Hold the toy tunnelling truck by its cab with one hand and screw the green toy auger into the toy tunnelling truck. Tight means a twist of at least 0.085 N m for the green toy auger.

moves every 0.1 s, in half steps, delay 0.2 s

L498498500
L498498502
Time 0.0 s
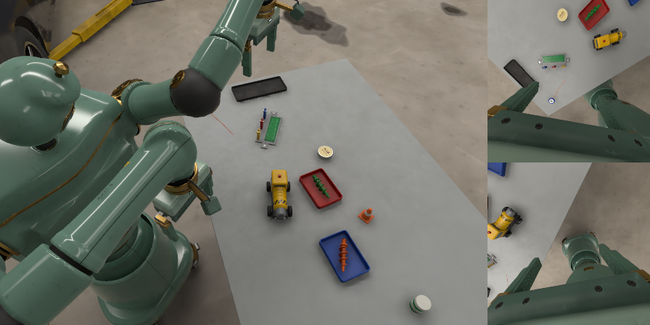C553 R470646325500600500448500415110e427599268 L507621421500600501448501414110e476596363

R498498500 L495500509504496503500
L489500523507490505500
L481498535513486510500
L472496548518480515500
L463492557524474518500e534530517
L452486564531468523500e541542520
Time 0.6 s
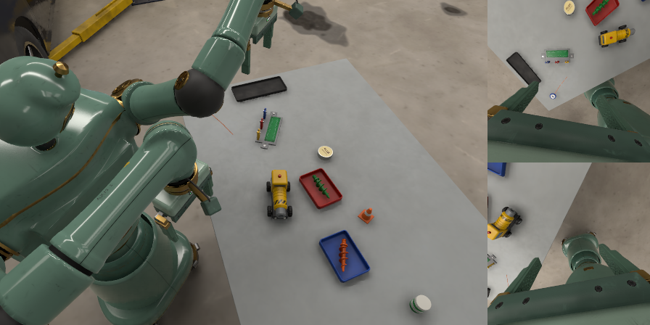C553 R470646325500600500448500415110e427599268 L505621425495600506454503411110e478597365

L442476564536462528500e541546522
L430464564542456531500e546550533
L423448555548452533500e547560537
L417432540555448539500e548570544
L417414516562442544500e545576549
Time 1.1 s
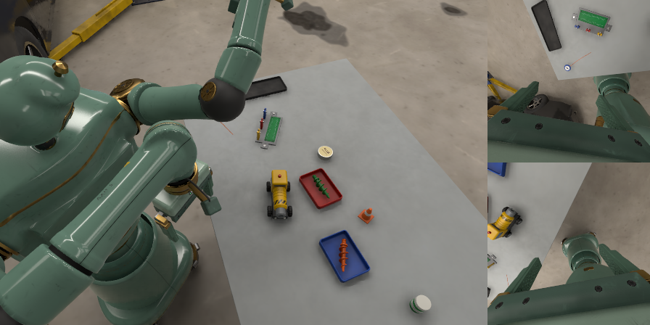C553 R470646325500600500448500415110e427599268 L491615442468590529482525405110e488607371

L421400484570438547500e542584557
L435390448575436550500e535592560
L458390405583432551500e528598567
L489400361591430552500e521600578
L523428323597430555500e510602584
